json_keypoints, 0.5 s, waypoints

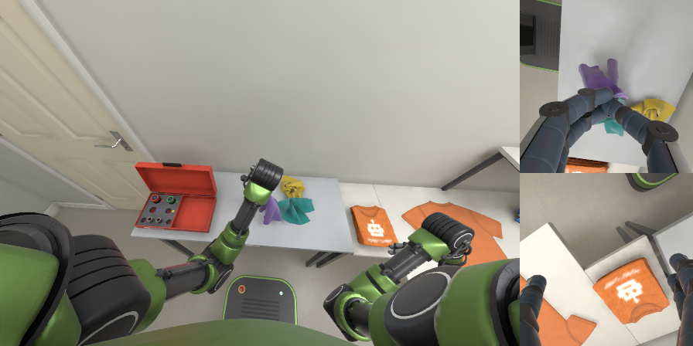R 266 -540 194, 0 0 -100, 42 91 0, 126, tips 0 -75 146, 12 74 147, -12 74 147. L 461 18 262, 0 0 -100, 99 12 0, 0, tips 0 4 145, 12 -2 146, -12 -5 147. Base. Camera 106 4 881, 59 5 -81, 8 -100 0
{"right": {"points": [265.7, -540.5, 313.6, 235.1, -606.4, 193.3, 296.8, -474.0, 193.8], "thumb": [0.0, -74.9, 145.6], "index": [11.5, 73.7, 146.7], "middle": [-11.5, 73.7, 146.7]}, "left": {"points": [460.5, 17.6, 381.7, 470.5, 18.8, 261.7, 450.7, 16.5, 261.7], "thumb": [0.0, 4.1, 145.0], "index": [11.5, -1.9, 145.8], "middle": [-11.5, -4.5, 146.7]}, "base": [0.0, 0.0, 0.000]}

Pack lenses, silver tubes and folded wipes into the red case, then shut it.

{"right": {"middle": [-11.5, 73.6, 146.8]}, "left": {"points": [460.5, 17.6, 381.7, 470.5, 18.9, 261.7, 450.7, 16.6, 261.7], "thumb": [0.0, -21.2, 129.2], "index": [11.5, 16.4, 135.6], "middle": [-11.5, 17.1, 135.2]}}
